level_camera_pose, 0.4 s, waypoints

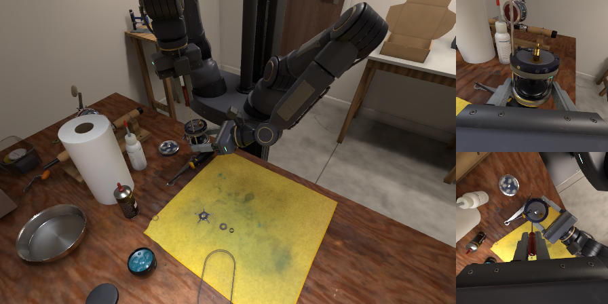R -113 353 585, 9 100 -3, 89 -7 45, 11. L -89 523 606, -91 34 25, 27 0 96, 69. Base. Camera 594, 0 69 73, 100 0 0
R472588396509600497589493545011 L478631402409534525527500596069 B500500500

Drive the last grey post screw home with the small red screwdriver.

R472588396510599497596490474000 L478630402409534525527500596059
